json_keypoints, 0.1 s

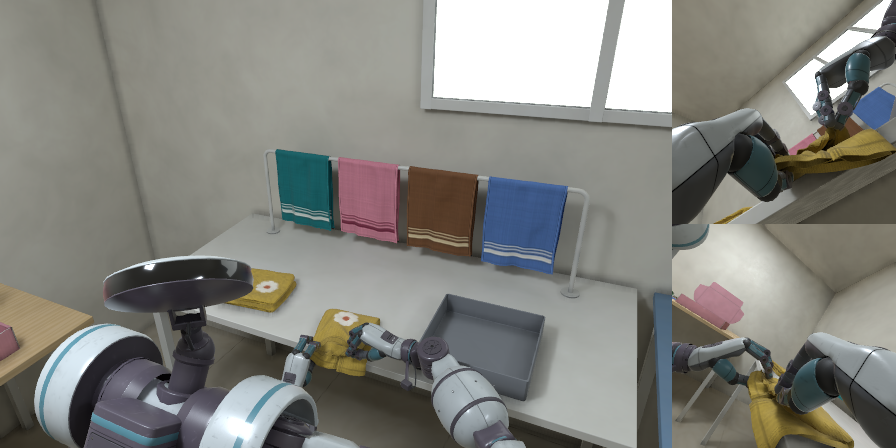R 654 -91 845, 11 71 -70, 10 69 72, 0, tips 20 51 153, 30 61 154, 4 65 156. L 642 29 819, 98 9 -15, -15 -1 -99, 9, tips 22 -43 151, 30 -71 153, 6 -74 153. Base. Camera -375 -598 1816, 79 42 -44, 45 -89 -4
{"right": {"points": [640.3, -175.9, 928.2, 652.6, -97.7, 837.4, 654.7, -84.0, 851.7], "thumb": [19.5, 51.3, 152.8], "index": [29.5, 60.8, 154.3], "middle": [4.4, 65.1, 155.7]}, "left": {"points": [523.6, 17.8, 837.4, 639.5, 28.4, 804.8, 643.9, 28.7, 833.3], "thumb": [22.2, -43.2, 150.8], "index": [29.6, -70.8, 152.7], "middle": [5.7, -74.2, 153.0]}, "base": [0.0, 0.0, 0.000]}

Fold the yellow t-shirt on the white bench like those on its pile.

{"right": {"points": [640.1, -175.8, 928.1, 652.5, -97.7, 837.3, 654.6, -83.9, 851.7], "thumb": [24.4, 76.5, 142.6], "index": [28.6, 45.1, 147.5], "middle": [6.7, 53.5, 149.5]}, "left": {"points": [527.9, 19.0, 840.4, 643.3, 29.5, 806.5, 647.9, 29.9, 832.9], "thumb": [22.2, -43.2, 151.8], "index": [29.6, -69.8, 152.7], "middle": [5.7, -72.8, 152.9]}, "base": [-0.2, 0.0, 0.000]}
